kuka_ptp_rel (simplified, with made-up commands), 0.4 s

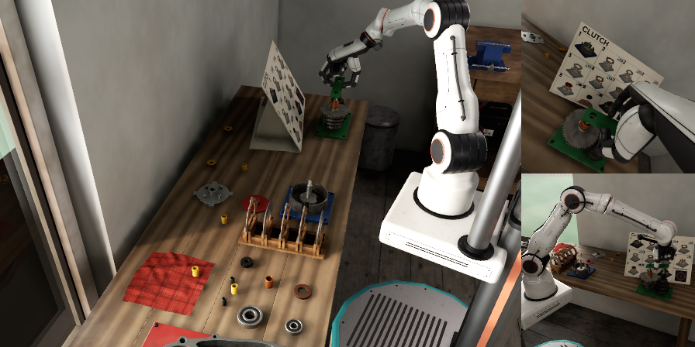R joints 51 31 85 25 69 -106, 567 -392 169, 1 7 -100, 96 28 3, 15, tips 25 42 155, 24 92 157, 9 64 89, -15 61 80, -31 59 72. Torso joints 514. Base. Camera -31 1226 1008, 40 -70 -59, -86 -51 1

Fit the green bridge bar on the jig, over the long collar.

PTP_REL {A1 1.12, A2 2.73, A3 -3.05, A4 -0.20, A5 4.92, A6 -0.67}
GRIP(0.0)
